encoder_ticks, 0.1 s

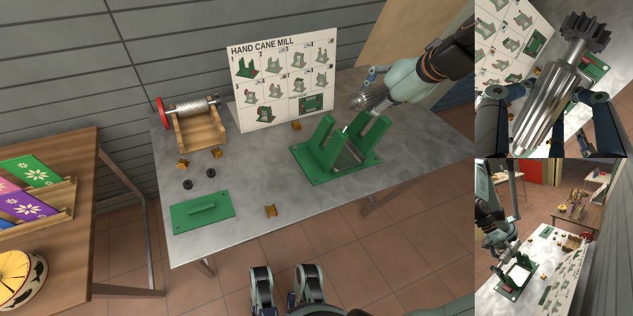R joints 28 -4 106 29 45 116, 469 -163 252, 49 3 -87, -81 -36 -47, 36, tips 0 -36 146, 10 19 141, -11 18 142. Torso joints 115. Base. Camera 64 206 593, 57 -3 -82, -5 -100 0
2371,1999,3252,2375,2557,3364,36,0,-36,146,10,19,141,-11,18,142,115,0,0,2048

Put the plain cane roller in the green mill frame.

2365,2003,3297,2365,2484,3420,22,0,-6,133,0,-5,129,1,-4,130,115,0,0,2048
